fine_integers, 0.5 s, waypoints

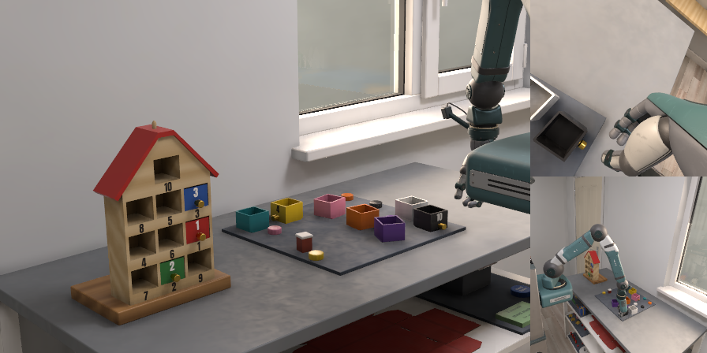R 439 -180 85, 9 59 -80, -12 -79 -60, 19, tips 15 30 124, 21 63 125, 4 64 125. Base. Camera -755 1270 638, 77 -58 -26, -61 -79 -3
43937,-18022,8510,-24909,1846,-644,1851,1530,2997,12421,2065,6319,12549,394,6376,12537,0,0,0

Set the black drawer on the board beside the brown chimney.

47706,-17774,8283,-24959,1175,-483,1857,1541,2967,12427,2063,6338,12554,397,6360,12569,-1,1,3
